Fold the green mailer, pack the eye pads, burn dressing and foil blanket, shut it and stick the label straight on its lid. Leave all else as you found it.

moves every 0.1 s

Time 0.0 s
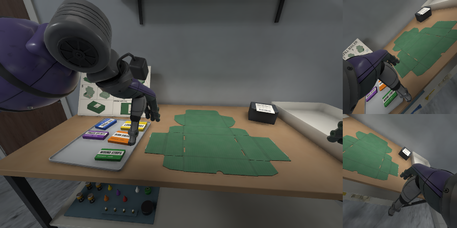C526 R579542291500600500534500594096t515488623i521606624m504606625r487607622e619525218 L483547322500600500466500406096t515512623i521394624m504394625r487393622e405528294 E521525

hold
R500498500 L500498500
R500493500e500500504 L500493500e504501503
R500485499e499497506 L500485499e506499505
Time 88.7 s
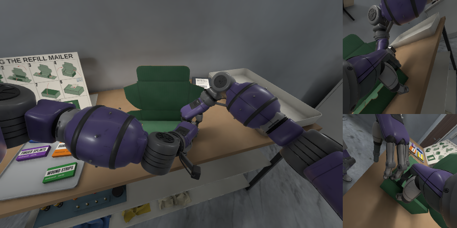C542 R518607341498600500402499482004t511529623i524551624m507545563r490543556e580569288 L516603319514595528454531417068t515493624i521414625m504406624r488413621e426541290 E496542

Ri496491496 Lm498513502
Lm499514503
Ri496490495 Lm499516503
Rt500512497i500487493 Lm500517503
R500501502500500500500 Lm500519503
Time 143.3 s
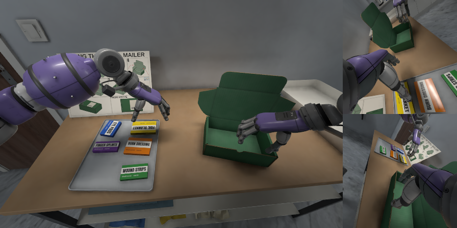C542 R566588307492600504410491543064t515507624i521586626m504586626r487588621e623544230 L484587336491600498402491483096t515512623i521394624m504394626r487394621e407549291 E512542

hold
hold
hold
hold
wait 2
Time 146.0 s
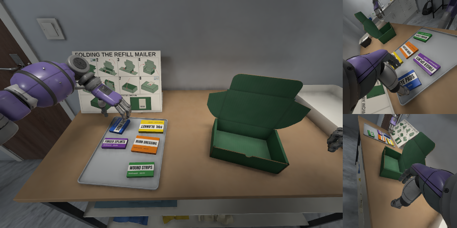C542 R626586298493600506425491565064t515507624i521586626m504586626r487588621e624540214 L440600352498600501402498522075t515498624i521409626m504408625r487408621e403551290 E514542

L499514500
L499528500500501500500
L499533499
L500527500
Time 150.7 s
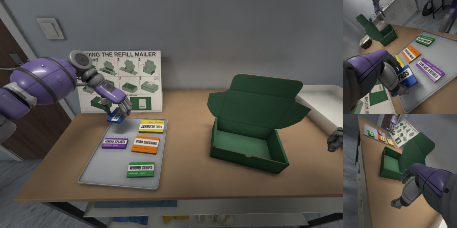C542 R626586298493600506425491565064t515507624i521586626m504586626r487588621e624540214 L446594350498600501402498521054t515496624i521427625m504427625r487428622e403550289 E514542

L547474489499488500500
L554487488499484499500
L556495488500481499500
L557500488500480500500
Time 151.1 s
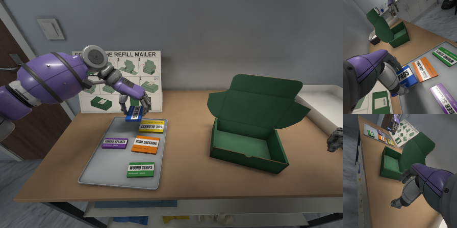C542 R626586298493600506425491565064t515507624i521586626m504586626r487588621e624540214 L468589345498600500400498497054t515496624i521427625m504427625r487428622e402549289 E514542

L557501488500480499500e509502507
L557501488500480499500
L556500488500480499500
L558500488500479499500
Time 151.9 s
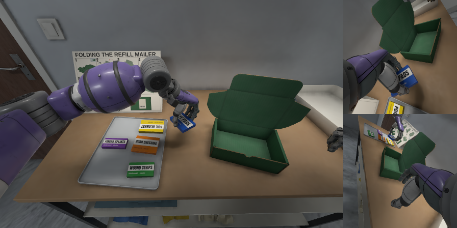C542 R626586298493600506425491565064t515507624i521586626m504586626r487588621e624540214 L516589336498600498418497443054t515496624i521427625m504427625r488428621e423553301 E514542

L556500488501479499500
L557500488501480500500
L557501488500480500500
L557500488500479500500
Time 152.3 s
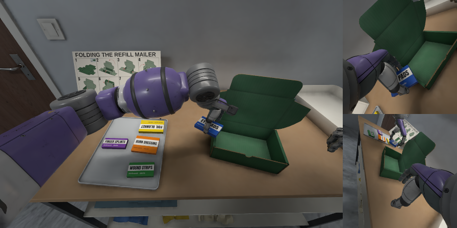C542 R626586298493600505425491565064t515507624i521586626m504586626r487588621e624540214 L539589331499600498438497422054t515496624i521427625m504427625r488428621e447555307 E514542

L556500488500480500500e566497498
L556500488501480500500e567494493
L555502488501480500500e567492487
L550509489500482500500e559488484
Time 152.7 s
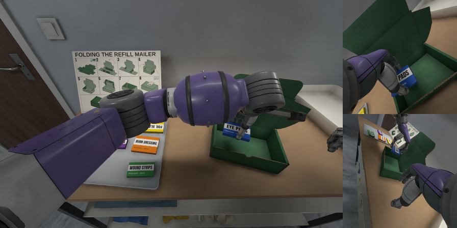C542 R625586298493600505425491565064t515507624i521586626m504586626r487588621e624540214 L562590326499600498462498407054t515496624i521427625m504427625r488428621e475553304 E514542

L542517491500485500500e549483484
L524528496501491500500e528494488
R500500500 L508536499e509510493
L500541501e500519495
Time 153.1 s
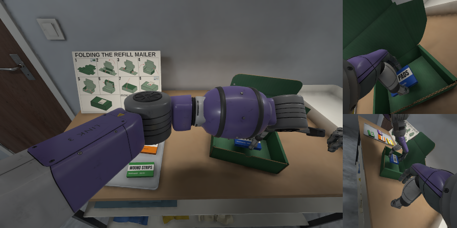C542 R626586298493600506425491565064t515507624i521586626m504586626r487588621e624540214 L571599325499600499473498404054t515496624i521427625m504427625r488428621e488550299 E514542

L499541500e499521494
L500533500e500516494
L500525499
L499514500
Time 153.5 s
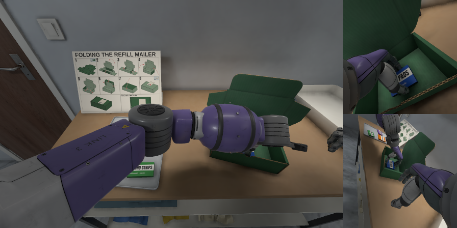C542 R626586298493600506425491565064t515507624i521586626m504586626r487588621e624540214 L571614325499600498472498404054t515496624i521426625m504427625r488428621e489557297 E514542

L499505500
hold
hold
L500500500
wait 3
L500500500
Lm501506498r500502500
hold
hold
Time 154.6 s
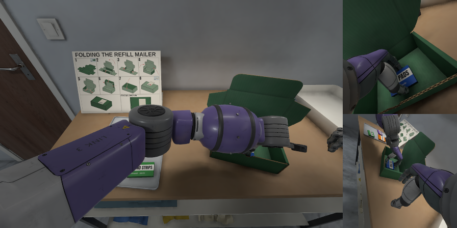C542 R626586298493600506425491565064t515507624i521586626m504586626r487588621e624540214 L571614325499600498472498404054t515496624i521426625m505427625r488427621e489558297 E514542

Lt500487500i500506499m500504499r500502500
Lt500496500i500502500m500501500r500501500
Lt500501500i500499500m500499500r500499500
Lt500501500i500499500m500499500r500498500
Lt500502500i500498500m500498500r500498500
Lt500502500i500498500m500498500r500497500
Lt500505500i500492500m500492500r500492500
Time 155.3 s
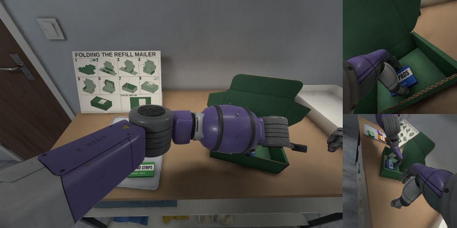C542 R626586298493600506425491565064t515507624i521586626m504586626r487588621e624540214 L571614324499600498472498404060t515499624i521424626m504424626r488425621e489558297 E514542

Lt500509500i500483500m500483500r500485501
Lt500512499i500480500m500481500r500484500
Lt500508499i500484499m500484499r500484500
Lt500502500r500488499
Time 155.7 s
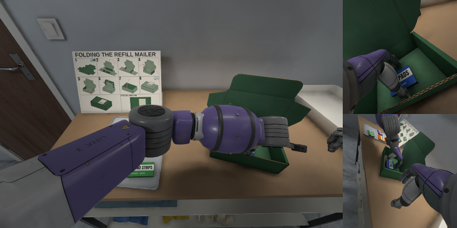C542 R626586298493600506425491565064t515507624i521586626m504586626r487588621e624540214 L571614324499600498472498404092t515510623i521403626m504404626r488407622e489558297 E514542

Lt500497501
Lt500496501m500499500
Lt500496501
hold
hold
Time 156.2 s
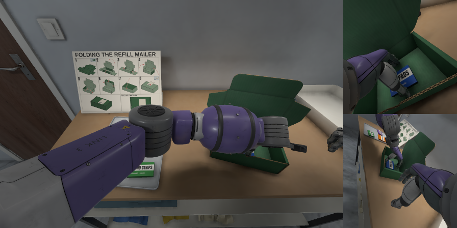C542 R626586298493600506425491565064t515507624i521586626m504586626r487588621e624540214 L571614325499600498472498404091t515506625i521400625m504401625r488400621e489558297 E514542

L500499500
L500495500
L499487501
L499468501
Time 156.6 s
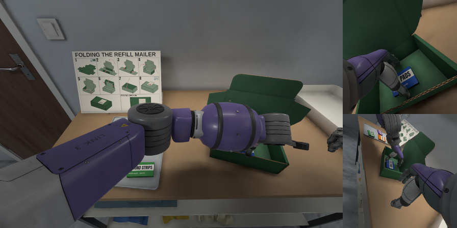C542 R626586298493600506425491565064t515507624i521586626m504586626r487588621e624540214 L571610325499600499472498404090t515506625i521400625m504401625r488400621e489557297 E514542

L498452500
L492446499e491467513
L481455499499499500500e482466516
L463472500499497500500e467478519
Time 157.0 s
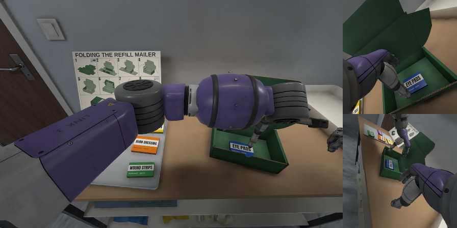C542 R626586298493600506425491565064t515507624i521586626m504586626r487588621e624540214 L566590325500600498473499404090t515506625i521400625m504401625r488400621e484546302 E514542

L449490499499497500500e455495518
L443500498500497501500e449503515
L442500498500497501500e448503511
L442502498499496501500e447503507
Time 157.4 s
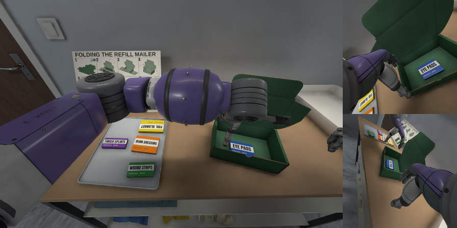C542 R626586298493600506425491565064t515507624i521586626m504586626r487588621e624540214 L543589324500600499478499403090t515506625i521400625m504401625r488400621e464545308 E514542

L443502498499496501500e447501504
L442503498499497501500
L442502498499497501500
L443501498499496500500
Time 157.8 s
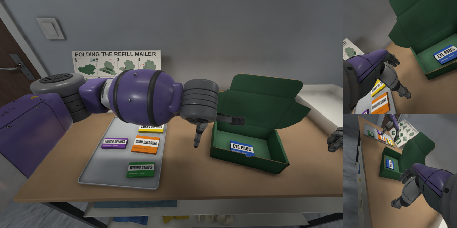C542 R626586298493600506425491565064t515507624i521586626m504586626r487588621e624540214 L519589322500600499482499402090t515506625i521400625m504401625r488400621e442545308 E514542

L443502498499496500500e445499487
L441503498499497501500e443496483
L443503499499497501500e445494479
L444509504e447501473
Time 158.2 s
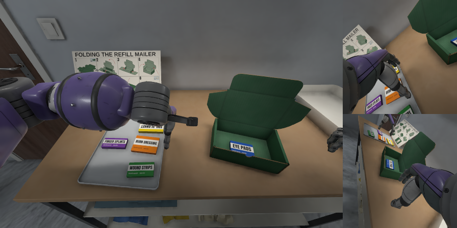C542 R626586298493600506425491565064t515507624i521586626m504586626r487588621e624540214 L495590322500600498487498401090t515506625i521400625m504401625r488400621e418544301 E514542

L448515509500498500500e450505468
L451524514
L457526517
L475517511
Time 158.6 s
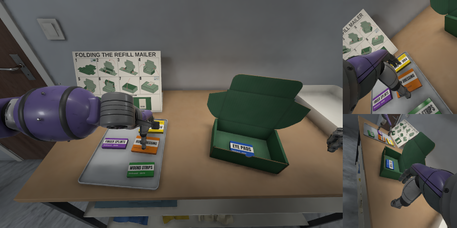C542 R626586298493600506425491565064t515507624i521586626m504586626r487588621e625540214 L476600327500600498488498401090t515506625i521400625m504401625r488400621e400546288 E514542

L492505504
hold
hold
L500515500500500501500
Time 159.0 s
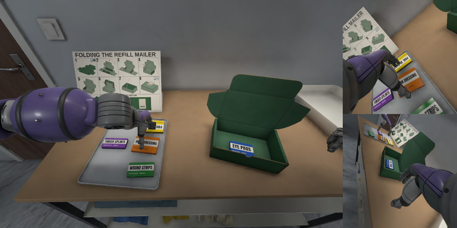C542 R626586298493600506425491565064t515507624i521586626m504586626r487588621e624540214 L475600328500600498488498401090t515506625i521400625m504401625r488400621e398546286 E514542

L500529500
L500534500
L500528500
L500519500
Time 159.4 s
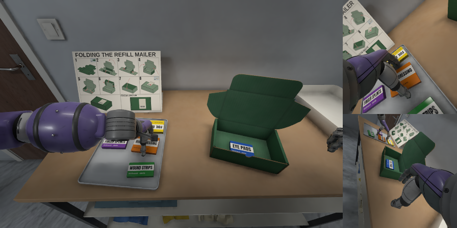C542 R626586298493600506425491565064t515507624i521586626m504586626r487588621e624540214 L475613328499600498488498401090t515506625i521400625m504401625r488400621e400552286 E514542

L500512499e501502501
L500506500
hold
hold
hold
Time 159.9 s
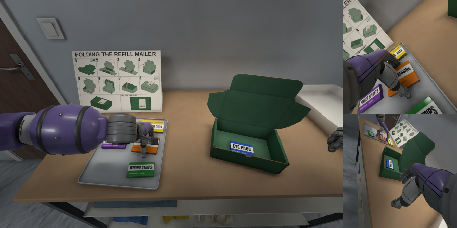C542 R626586298493600506425491565064t515507624i521586626m504586626r487588621e624540214 L475615328499600498488498401090t515506625i521400625m504401625r488400621e400552286 E514542

Lt500498499i500505500m500503500r500504500
Lt500496499i500507500m500505500r500506500
Li500507500m500505500
Lt500494500i500507500m500505500r500506500
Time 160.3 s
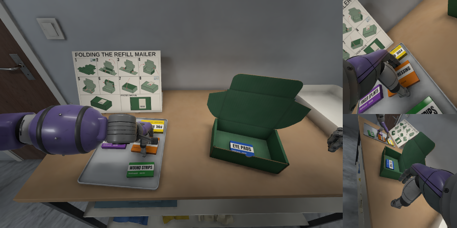C542 R626586298493600506425491565064t515507624i521586626m504586626r487588621e624540214 L475615328499600498488498401080t515502624i521408625m504406625r488406621e400552286 E514542

Lt500493500i500507500m500505500r500506500
Lt500493500i500507500m500505500r500506500
Lt500498500i500502500m500505500r500506500
Lm500505500r500501500
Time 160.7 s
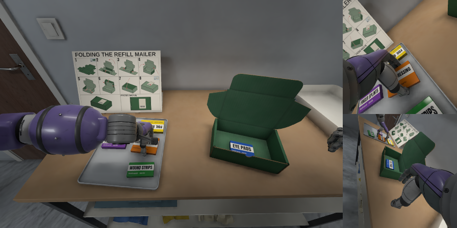C542 R626586298493600506425491565064t515507624i521586626m504586626r487588621e624540214 L475615328499600498488498401072t516498624i521412625m504411625r488411621e400552286 E514542

Lm500505500
Lt499490501i500505501m499500500r500501500
Lt500484501i500508501m500501500r500502500
Lt500478500i500511500m500503500r500503500
Lt500480500m500505500
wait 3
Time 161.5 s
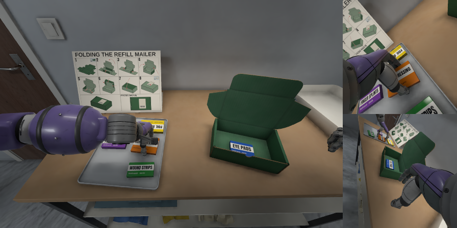C542 R626586298493600506425491565064t515507624i521586626m504586626r487588621e624540214 L475615328499600498488498401070t515497624i521413625m504412625r488412621e400552286 E514542

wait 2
L500500500
L500496500
L500490500
L500476500
L500466499
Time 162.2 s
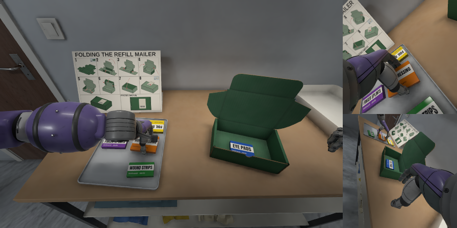C542 R626586298493600506425491565064t515507624i521586626m504586626r487588621e624540214 L475612327499600498488498401070t515497625i521412625m504412625r488412621e399550286 E514542

L500473500
hold
L500500500
hold
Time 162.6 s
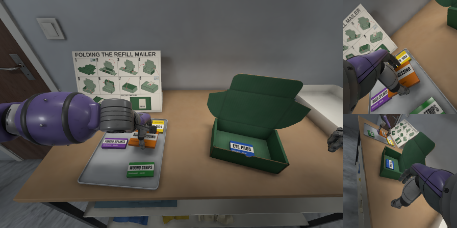C542 R626586298493600506425491565064t515507624i521586626m504586626r487588621e624540214 L475603327499600498488498401070t515497625i521412625m504412625r488412621e399548286 E514542

L502497499
L512481497
L524465495e517489518
L537463494500501499500e530489526
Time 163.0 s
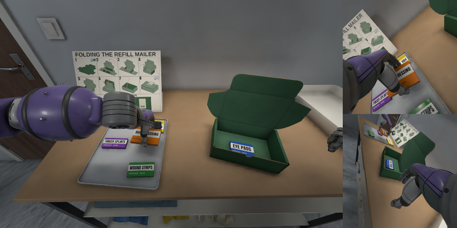C542 R626586298493600506425491565064t515507624i521586626m504586626r487588621e625540214 L480597326500600498488498401070t515497625i521412625m504412625r488412621e402546290 E514542

L545472494500502500500
L551486496500502500500
L554494499500503500500
L554499499500503500500e553502522
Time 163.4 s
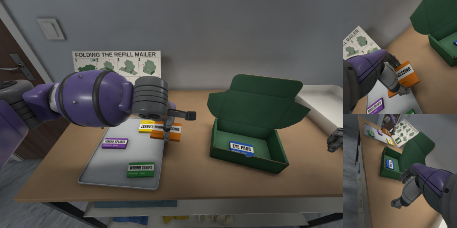C542 R626586298493600506425491565064t515507624i521586626m504586626r487588621e624540214 L497589325500600498486498401070t515497625i521412625m504412625r488412621e421546302 E514542

L555499499500503500500e554500518
L555500499500503500500e554501514
L556500499500503500500e554502510
L554500499501503500500e552501505
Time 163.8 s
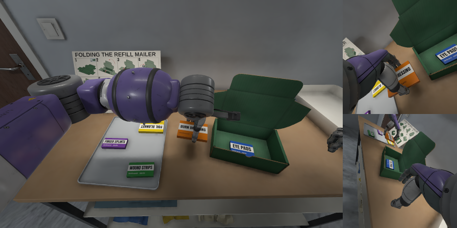C542 R626586298493600505425491565064t515507624i521586626m504586626r487588621e624540214 L523589325499600498481497402070t515497625i521412625m504412625r488412621e443546308 E514542

L555500499501503499500e551499501
L556501499500503499500e551499498
L556501499500503499500e551499495
L554500499501503499500e550498491
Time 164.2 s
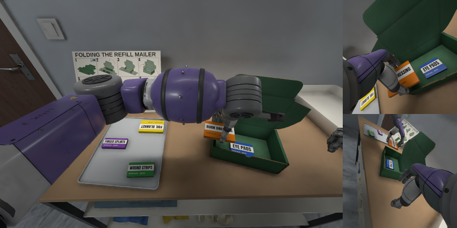C542 R626586298493600505425491565064t515507624i521586626m504586626r487588621e624540214 L543589325499600497478497403070t515497625i521412625m504412625r488412621e465546308 E514542

L554500499501503499500e550495488
L553504499500503499500e548493485
L547510499e541496484
L530521500501502499500
